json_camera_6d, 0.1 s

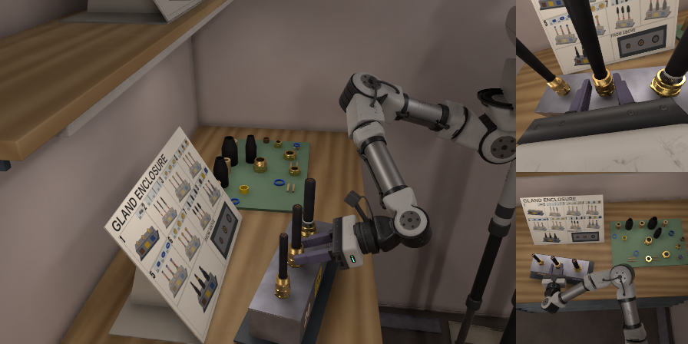R 89 163 919, -91 26 32, 16 -49 86, 40. Base. Camera 708, -1 -87 -49
{"arm": {"position": [0.089, 0.163, 0.919], "rotation": [-0.381, -0.833, -0.400, 0.161, -0.486, 0.859], "gripper": 0.040}, "base": [0.000, 0.000, 0.000]}

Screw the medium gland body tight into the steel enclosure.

{"arm": {"position": [0.089, 0.163, 0.920], "rotation": [-0.475, -0.799, -0.369, 0.144, -0.485, 0.863], "gripper": 0.040}, "base": [0.000, 0.000, 0.000]}
